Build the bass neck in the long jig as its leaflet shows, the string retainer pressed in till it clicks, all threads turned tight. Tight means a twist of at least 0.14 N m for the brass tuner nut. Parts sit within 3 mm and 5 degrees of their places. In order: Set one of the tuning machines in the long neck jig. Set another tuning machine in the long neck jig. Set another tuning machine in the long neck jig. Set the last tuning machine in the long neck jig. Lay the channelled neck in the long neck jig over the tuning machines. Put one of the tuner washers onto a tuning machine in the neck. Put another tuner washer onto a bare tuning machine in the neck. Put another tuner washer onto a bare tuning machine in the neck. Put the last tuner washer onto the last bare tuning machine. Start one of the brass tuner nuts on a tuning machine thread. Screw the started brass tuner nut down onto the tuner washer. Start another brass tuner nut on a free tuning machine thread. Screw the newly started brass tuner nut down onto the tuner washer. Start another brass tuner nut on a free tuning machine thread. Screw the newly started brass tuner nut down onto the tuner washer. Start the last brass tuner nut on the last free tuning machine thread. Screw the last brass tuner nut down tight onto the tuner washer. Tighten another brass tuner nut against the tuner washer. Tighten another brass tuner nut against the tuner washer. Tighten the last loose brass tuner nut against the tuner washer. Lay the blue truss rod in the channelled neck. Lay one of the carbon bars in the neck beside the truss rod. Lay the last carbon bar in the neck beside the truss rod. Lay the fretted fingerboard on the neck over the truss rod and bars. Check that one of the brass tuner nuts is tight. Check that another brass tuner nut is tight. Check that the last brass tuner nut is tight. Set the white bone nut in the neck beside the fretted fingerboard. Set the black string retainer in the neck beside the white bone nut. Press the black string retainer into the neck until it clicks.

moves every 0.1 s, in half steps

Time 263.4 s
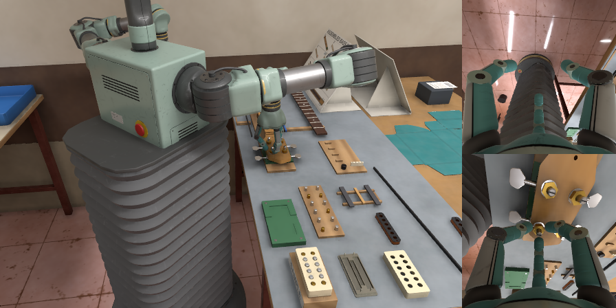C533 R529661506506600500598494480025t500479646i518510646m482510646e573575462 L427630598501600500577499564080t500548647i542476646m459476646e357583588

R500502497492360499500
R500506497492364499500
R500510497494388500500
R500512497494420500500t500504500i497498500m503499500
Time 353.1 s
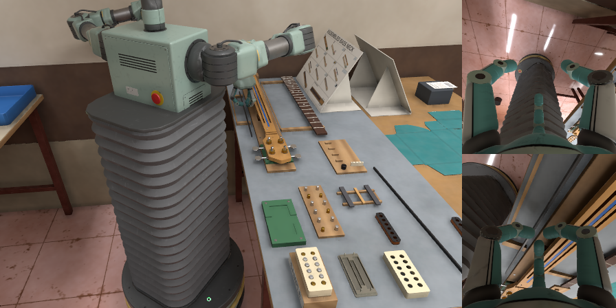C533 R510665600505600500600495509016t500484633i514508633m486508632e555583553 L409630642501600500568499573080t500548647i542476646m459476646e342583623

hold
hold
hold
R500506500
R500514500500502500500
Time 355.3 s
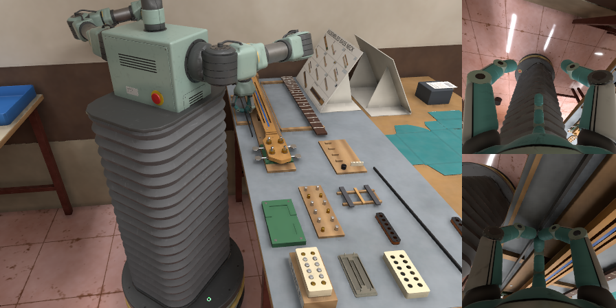C533 R510673601505600501600495509003t500486633i506504634m493504634e554589554 L409630642501600500568499573080t500548647i542476646m459476646e342583623

Rt500509495i491495491m508495492
hold
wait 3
Rt500507495
hold
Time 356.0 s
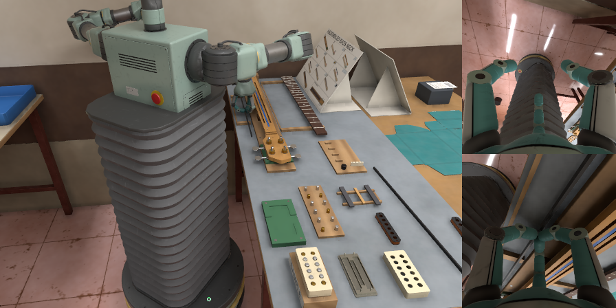C533 R510673601505600501600495509002t500488633i506504633m494505632e554589554 L409630642501600500568499573080t500548647i542476646m459476646e342583623

hold
R500488497i492494493
R502478499
R512460505498502501500
R526448514498502504500
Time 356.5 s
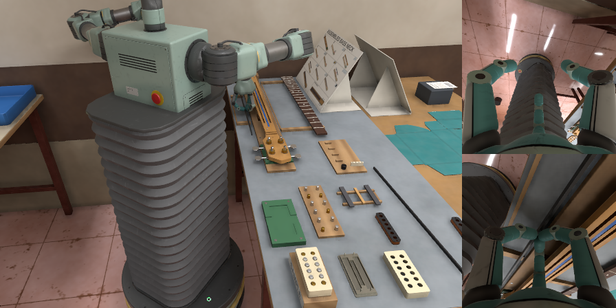C533 R510671601505600501600495509002t500488633i506504633m494505632e554587553 L409630642501600500568499573080t500548647i542476646m459476646e342583623

R550438533495502507500
R573438550495500510500
R588446561495500512500
R591460561495500512500
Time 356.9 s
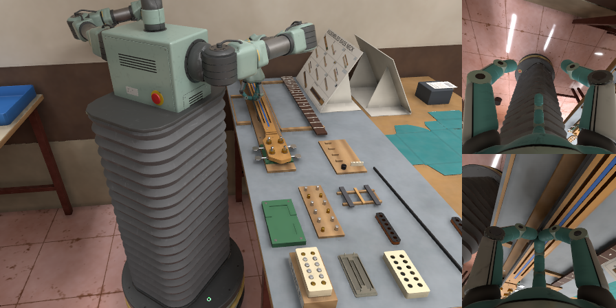C533 R521661608500600498600500508002t500488633i506504633m494505632e556581552 L409630642501600500568499573080t500548647i542476646m459476646e342583623

R569486545
R541508525498500504500
R515516508
R503510500
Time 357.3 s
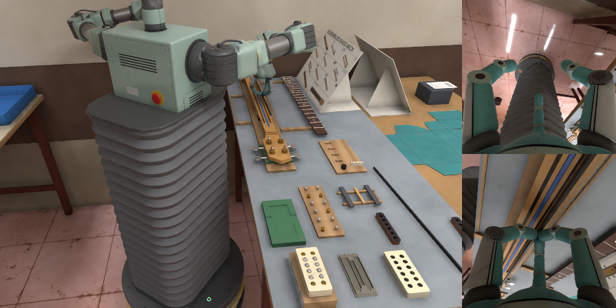C533 R530661615496600496600505508002t500488633i506504633m494505632e555582552 L409630642501600500568499573080t500548647i542476646m459476646e342583623

R500502497
hold
hold
R500506497502498499500
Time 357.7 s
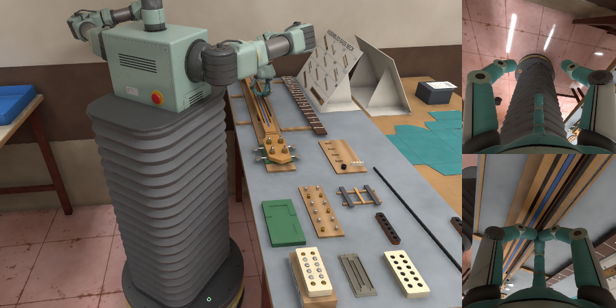C533 R530661615496600496600504508002t500488633i506504633m494505632e555582553 L409630642501600500568499573080t500548647i542476646m459476646e342583623

R499512496503498497500
R499516496
R499514496
R500510497
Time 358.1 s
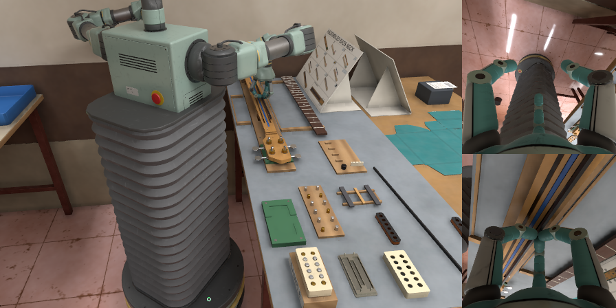C533 R530663614497600497600503509002t500488633i506504633m494505632e555584552 L409630642501600500568499573080t500548647i542476646m459476646e342583623

R499506496
R500502497
R503498497
R504498499500500494500
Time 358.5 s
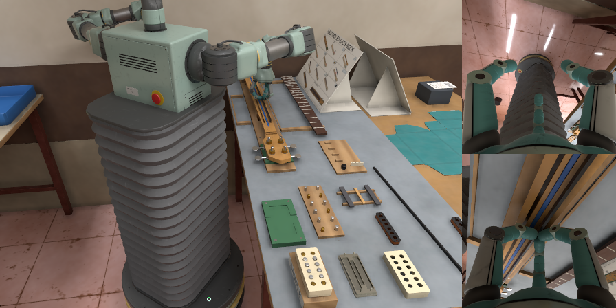C533 R530665614497600497600503509002t500488633i506504633m494505632e555584553 L409630642501600500568499573080t500548647i542476646m459476646e342583623

R503498497501500492500
R499500498501500486500
R497502500502500485500
R496502501502498485500
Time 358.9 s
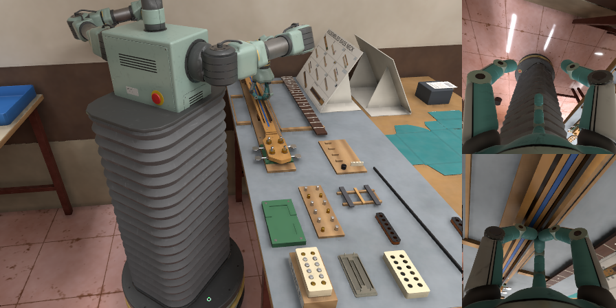C533 R530665615504600498600496509002t500488633i506504633m494505632e554583554 L409630642501600500568499573080t500548647i542476646m459476646e342583623

R497502500501498486500
R497502500501500492500
R500504497502500496500
hold
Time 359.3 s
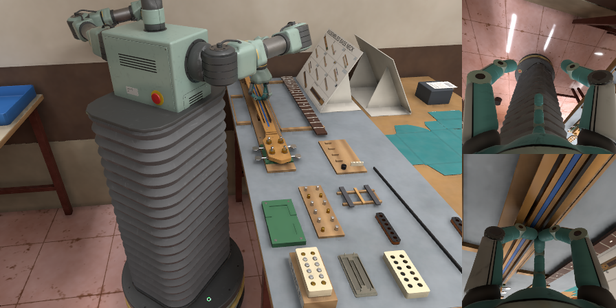C533 R530666615510599498599490509002t500488633i506504633m494505632e552583556 L409630642501600500568499573080t500548647i542476646m459476646e342583623

hold
hold
Rt500506496i493495494m506495494
Rt500502498i499498497m501499497
Rt500498500i506502500m495502500
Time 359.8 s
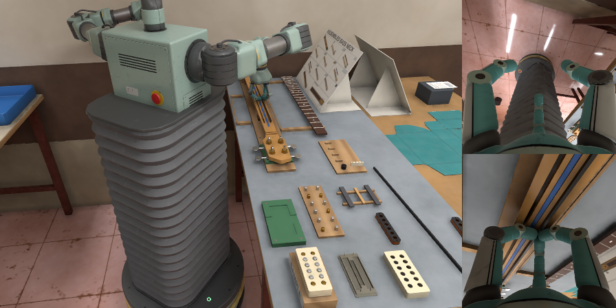C533 R530666615510600499599490509003t500488632i506505632m493505631e552583556 L409630642501600500568499573080t500548647i542476646m459476646e342583623

Rt500496500i508503500m493503501
Rt500496501i508503501m493503502
R499500496t500496502i504502501m496502501
Rt500496502
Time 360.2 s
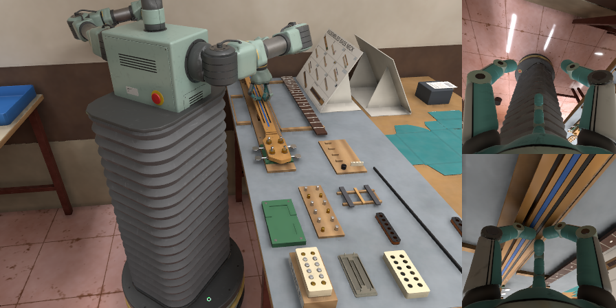C533 R530666615510600499599490509014t500486631i514508633m487508633e552583556 L409630642501600500568499573080t500548647i542476646m459476646e342583623

Rt500496502
hold
Rt500497502
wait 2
R500488497t500497503i501501500
R503476492500504500500
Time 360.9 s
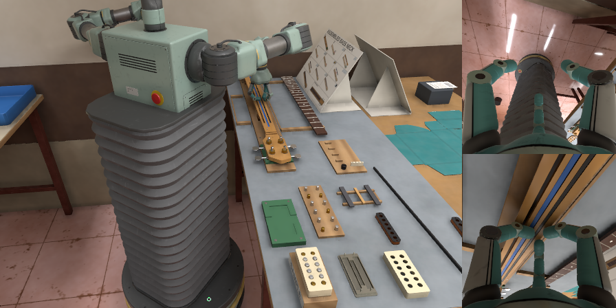C533 R530666615510600499599490509017t500482633i514508633m486508633e552583556 L409630642501600500568499573080t500548647i542476646m459476646e342583623

R518468466503516500500
R535468434504532502500t500501499
R556474397507550502500e575494410
R568482371505562503500
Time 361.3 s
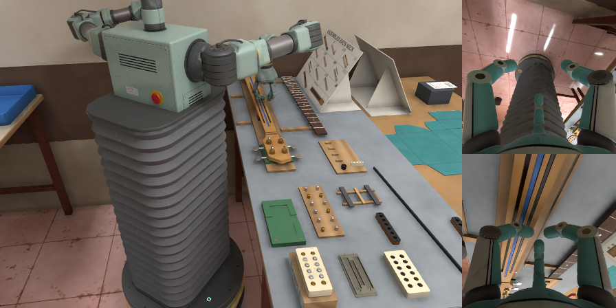C533 R536661604509600500599491489018t500482633i515509633m486508633e560579547 L409630642501600500568499573080t500548647i542476646m459476646e342583623

R575488359505570503500t500501499
R576492356505572503500
R576494356505572503500
R574496357504570502500
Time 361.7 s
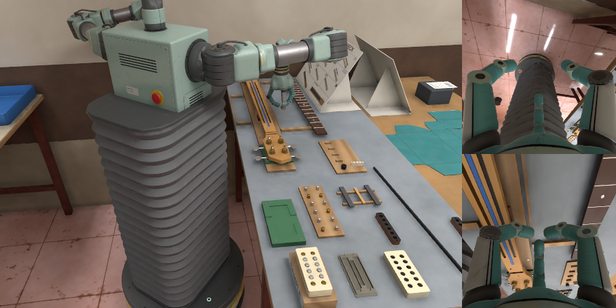C533 R549660580507600500586494449017t500483633i515509633m486508633e573580522 L409630642501600500568499573080t500548647i542476646m459476646e341583623

R574498354503570503500
R576498356503570503500
R576498356503572503500
R576498356503572503500
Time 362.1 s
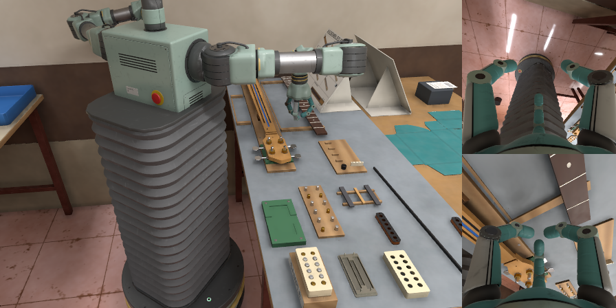C533 R562660555505600500558497418017t500483633i515509633m486508633e579582494 L409630642501600500568499573080t500548647i542476646m459476646e341583623

R576500356503572503500
R576500356503572503500
R576500356503570503500
R574500357501570502500
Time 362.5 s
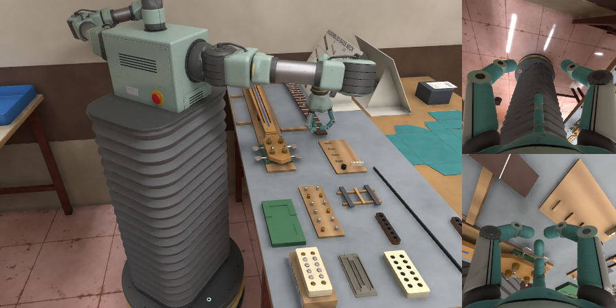C533 R575660530503600500519500402017t500483633i515509633m486508633e575584465 L409630642501600500568499573080t500548647i542476646m459476646e342583623

R574502357500570503500
R574502357500572503500
R574502357500572503500e440510396
R574502357500572503500e442512407
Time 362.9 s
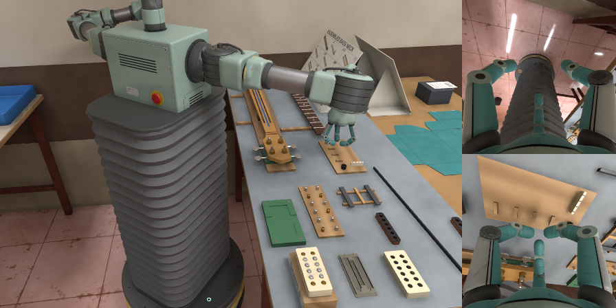C533 R587661506501600500476500403017t500483633i515509633m486508633e566585443 L409630642501600500568499573080t500548647i542476646m459476646e342583623

R574502357500570503500e444512419
R574502357500570503500e449508433
R574504357498570501500e458508449
R574506357498572501500e466508461
